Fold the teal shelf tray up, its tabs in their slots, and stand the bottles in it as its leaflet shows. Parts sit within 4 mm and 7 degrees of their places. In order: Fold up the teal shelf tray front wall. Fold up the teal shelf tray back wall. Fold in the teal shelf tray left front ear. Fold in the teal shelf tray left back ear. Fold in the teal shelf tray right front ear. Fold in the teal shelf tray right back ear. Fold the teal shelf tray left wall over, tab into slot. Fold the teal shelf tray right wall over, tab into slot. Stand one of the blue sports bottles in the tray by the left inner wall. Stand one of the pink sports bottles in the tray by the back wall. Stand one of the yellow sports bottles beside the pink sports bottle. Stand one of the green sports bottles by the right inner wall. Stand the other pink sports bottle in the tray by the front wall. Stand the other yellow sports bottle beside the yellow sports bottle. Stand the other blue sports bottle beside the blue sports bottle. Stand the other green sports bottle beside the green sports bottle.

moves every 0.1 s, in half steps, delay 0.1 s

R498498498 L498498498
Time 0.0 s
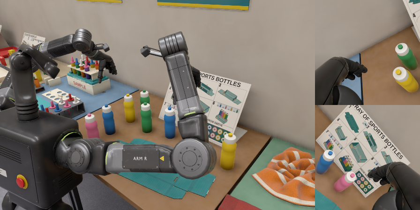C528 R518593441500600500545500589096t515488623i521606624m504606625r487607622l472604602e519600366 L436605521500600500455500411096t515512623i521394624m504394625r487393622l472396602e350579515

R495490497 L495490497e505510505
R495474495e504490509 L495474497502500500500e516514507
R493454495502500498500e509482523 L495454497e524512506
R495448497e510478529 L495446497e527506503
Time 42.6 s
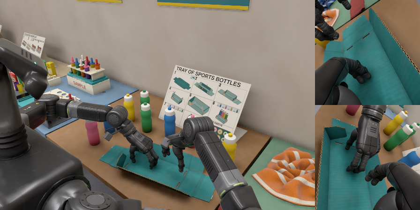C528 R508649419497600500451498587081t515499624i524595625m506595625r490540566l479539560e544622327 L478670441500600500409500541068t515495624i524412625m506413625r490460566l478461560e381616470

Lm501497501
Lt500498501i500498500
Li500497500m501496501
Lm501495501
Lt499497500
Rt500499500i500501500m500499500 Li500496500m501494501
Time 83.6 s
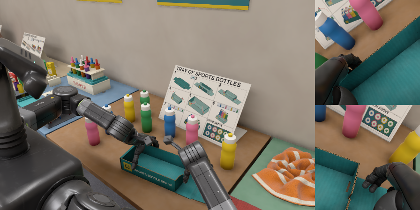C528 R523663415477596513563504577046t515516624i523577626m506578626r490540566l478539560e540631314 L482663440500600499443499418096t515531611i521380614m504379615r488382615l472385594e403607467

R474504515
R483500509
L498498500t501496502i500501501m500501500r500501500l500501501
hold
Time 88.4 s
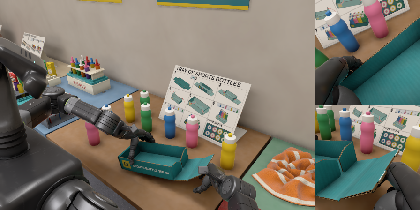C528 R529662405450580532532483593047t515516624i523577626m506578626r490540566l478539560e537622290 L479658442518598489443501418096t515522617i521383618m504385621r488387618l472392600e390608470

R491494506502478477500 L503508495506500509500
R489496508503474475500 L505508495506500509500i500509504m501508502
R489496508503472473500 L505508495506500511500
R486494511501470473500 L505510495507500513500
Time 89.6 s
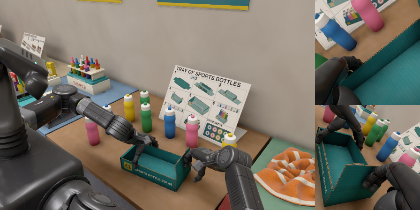C528 R524655411473595517468474591047t515516624i524577625m506578626r490540566l478539560e541627306 L482662440501600500443500418096t515522617i521383618m504386621r487387618l472392600e403606467

R474484523498464480500i501503501e510494559
R470496524496464480500i501504501
R472504522494468481500i501505501
R473510520493476483500
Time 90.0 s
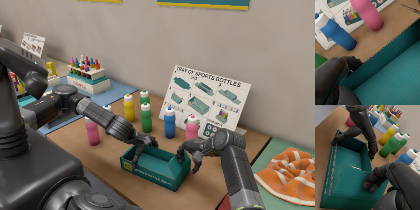C528 R520650415483598511440481578046t515516624i523574625m506578626r490540566l478539560e542626318 L482662440500600500443500418096t514522617i521383618m504386620r488387618l472392600e403606467

R478514514493482485500i501507501
R482516512493484485500i501507501
R482516512491484483500i501507501
R482520514491486483500
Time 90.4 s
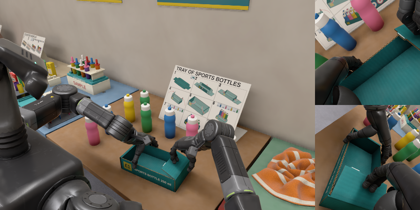C528 R516652418492600505428491569047t515516624i524577625m506578626r490540566l478539560e542626328 L482662440500600500443500418096t514522617i521383618m504385620r488387618l472392600e403606467

R482522514489486484500
R482524512489486484500i501502500
R485524509488486482500i500498500
R493522505488488482500i499496500m501502501
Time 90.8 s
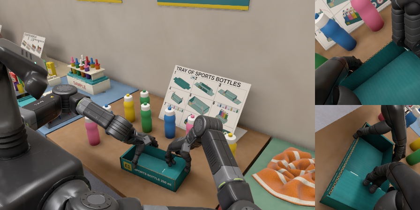C528 R514656420503600498421504561049t515516624i524582626m506576625r490540566l478539560e541626336 L482662440500600500443500418096t514522617i521383618m504385620r488387618l472392600e403606467

R500518500489490484500m501503501
R502518498489492484500i499497500
R502514498489494488500
R500508500i500499499
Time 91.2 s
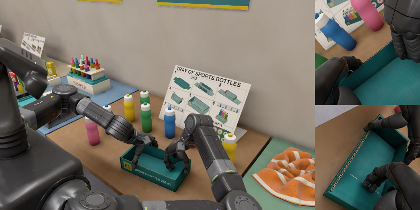C528 R513661421517598490417520553048t515515624i524579626m507578625r490540566l478539560e540625342 L482662440500600500443500418096t515522617i521383618m504385620r488387618l472392600e403606467

hold
hold
hold
R500500498t500505500i500496500m500495500 L498502500t499496502i500505502m500504501r500504502
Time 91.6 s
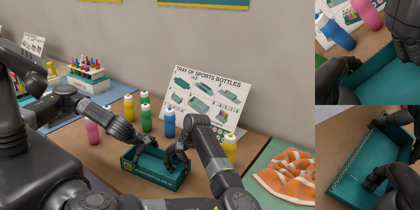C528 R514662421520597488417523551048t515515624i524577625m507579626r490540566l478539560e540625343 L482662440500600500443500418096t515522617i521383618m504386620r488387618l472392600e403606467

R501502496502500500500 Lt500499500i500501500m500501500r500501500
R503504495502500502500t500505500i500496501m500494500 Lt500501499i500499499m500499499r500499499l500499499
R505504495t500504500i500496500m500500499 L498504500t500501499i500498499m500498499r500499499l500498499
R506504497500500502500t500504500i500501500 L498504500t499502499i500498499m500498499r500498499l500497498
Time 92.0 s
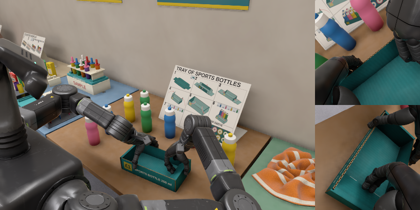C528 R514663421519598489417522551040t515520624i524574625m507577626r490540566l478539560e540625342 L482662440500600500443500418096t516523617i521382617m504384620r488385617l472392599e403606467

R504502497502500502500t500504500 L498504500t497502499i500498499m500498499r500498499l500497498
R502502498t500504500 Lt498502499i500499499m500499499r500498499
R501502496t500504500 Lt498501499r500499499l500499499
R503502495t500504500 Lt499500499
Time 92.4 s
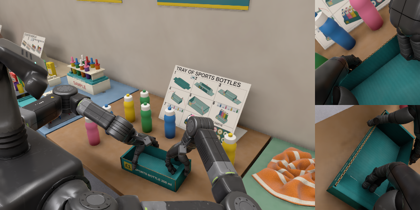C528 R515664420518598490417520552037t515525625i524576625m507578625r490540566l478539560e540626341 L482663440500600499443500418096t515526615i521379615m504382618r488383616l472388597e403606467

Rt500504500
R504500497t500504500
R504500497t499500500
Rt500506498i500495499m499497499r500500499l500500499 Lt500501500
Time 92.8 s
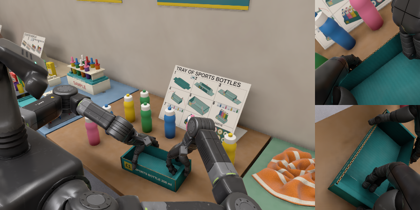C528 R516664420518598490417520552033t516529625i524576625m507578625r490540566l478539560e540626340 L482663440500600500443500418096t515526615i521379615m504382618r488383615l472388597e403606467

R502500498500500500500t500506498m499496499r500500498l500500498
Rm500497500r500500498
R502498498500500502500t500505499m500497500r500500498 Li499501500
R501496496505500507500t500505499i499495500r500501498l501501499 Lt500499500
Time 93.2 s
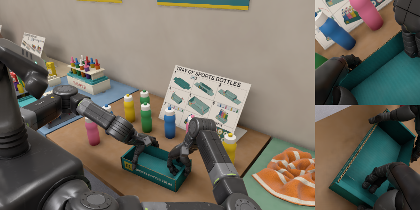C528 R516664420517598490417520552029t515531624i524575625m506576625r490540564l478539558e540626340 L482663440500600500443500418096t515527615i521379615m504382618r488383615l472388597e403606467

R503496495509500515500t500507498m500497499l501501499
R503496495512500520500t501508498i499494499m500496499l500501499
R502496498512500522500t501508498i500493499r500500499l500500499
R501496496514500520500t501509498i500493499m500496500l500500499 Li501500500
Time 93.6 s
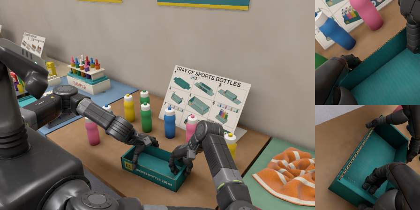C528 R517664419506600496415507553024t515534623i523573625m506573624r490541563l479540557e540628336 L482663440500600500443500418096t515526615i520379615m504382618r488383615l472388597e403606467

R501496496514500520500t501510497i499493499m500496499r500500499
R501496496512500520500t501511496i499492498m500495499l500500499
R504496497512500520500t501512496i499492498m500495499r500500499
R504498497514500520500t501512496i499492498m500495499 Lt501501500
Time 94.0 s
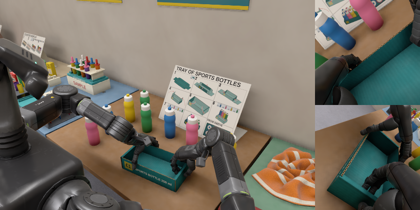C528 R517664419491599505416490553018t515537623i523570625m506570624r490541562l478540555e540631331 L482663440500600500443500418096t515525615i521379614m504382618r488382615l472388597e403606467

R502498498514500518500t501512496i499492499m500495499r499501499e497510484
R500498498509500513500t501512496i499491498m500495498l500500499 Li500500501
Rt501513496i499490498m500494498r500501499 Lt501500500
Rt501514495i499489497m499493497r500500499
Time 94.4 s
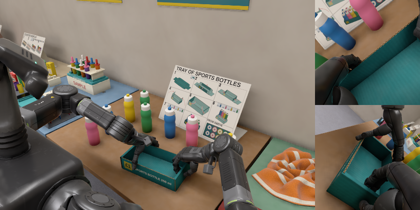C528 R518664419480597513417477551014t515540622i523568625m506569624r490542560l478540555e539633328 L482663440500600500443500418096t515526615i521379615m504382618r488382615l472388597e403606467

Rt501515494m499492497
Rt502516494i499488497m500491498r500500499l501501499 Lt500499500
Rt502517493i499488497m500491497 Li500502500
R496496501t502519492i499487496m500491497
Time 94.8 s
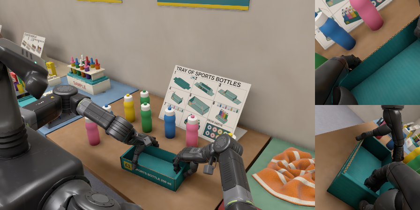C528 R518664419480597513417477551013t515540622i523567625m506568624r490542560l478540554e539633328 L482663440500600500443500418096t516526615i521378615m504382618r488382615l472388597e403606467

Rt502520491i499486496m499490496r500500499
Rt502521491l500500499 Lt500501500
Rt502522490i499486496m500489496
Rt503524489i498485495
Rt503525489i498484495m500488496r500501499
R498496498500500502500
R498496498505500507500t503526487i498483494m499487494 Li500500501
R500496498509500513500
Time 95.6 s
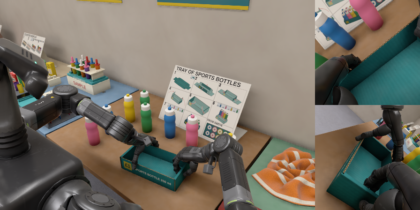C528 R517664419480597513418476551012t515540623i523567625m507567624r490542558l478541553e539633328 L482663440500600500443500418096t515526615i521380615m504382618r488382615l472388597e403606467

R502498498509500515500t503528486i498482494m499486494r500500499l500501499 Lt501501500
R502496498509500515500
R500496498509498515500t504529485i498481493m499484493
R500496498508500511500
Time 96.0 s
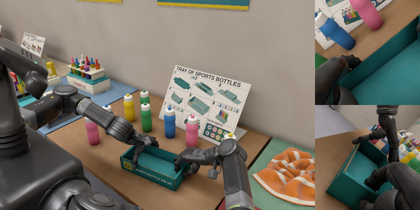C528 R518663419473595518420467550011t515541622i524567625m507567625r490542557l478541552e538636326 L482663440500600500443500418096t515527615i521379615m504382618r488382615l472388597e403606467

Ri497479492m499483492r499501499
Li500502501
Lt500500499
hold
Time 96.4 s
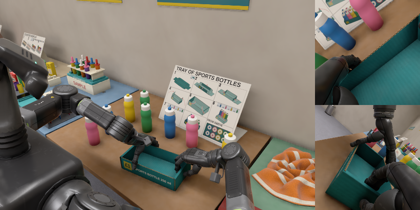C528 R518663418467592521422461549011t515542622i523567625m507568625r490543556l478542551e538637325 L482663440500600500443500418096t515527615i521379615m504382618r488382615l472388597e403606467

Rt503524488i498482494m499485493 Li500502500
R496496501497498496500t501510496i499492498m499494498 Lt499502499
R494498501492498489500t500501500i500499500m500499500
R493498504489500484500t500501500i500499500
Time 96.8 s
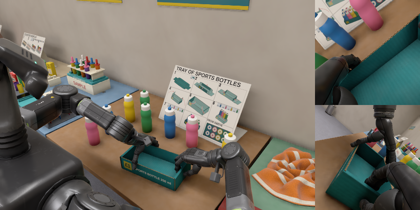C528 R518663418468593520421462549012t515541622i523568625m506568625r489543556l478542551e538637326 L482663440500600500443500418096t516526614i521380615m504382618r488382615l472388597e403606467

R492498502488500482500 Lt500498501i501499499r500501501l500498498
R492498502488500482500 Lt500493504i500500501m500501501r500502502l500499500
R494498501489500484500 Lt500490505i500503502m500503501
R494498501489500484500t500505498 Lr500502501
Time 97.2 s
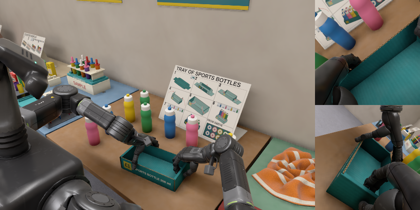C528 R517664419480597513417476551015t515538623i523569626m507568625r489543556l478542551e539634328 L482663440500600500443500418096t515526615i521379614m504382618r488383616l472387596e403606467

R494500503488500482500i500497499 Lt501494502m500503501r500503501l500502501
R493500504490500482500t500506498m500498499 Lt501497501i500502501l500502502
R492500502490500482500t500507497m500498499 Lt500499501i500501501m500502501r500502501
R492500502488500482500t500499500i500499500m500499500r500498505l501498504
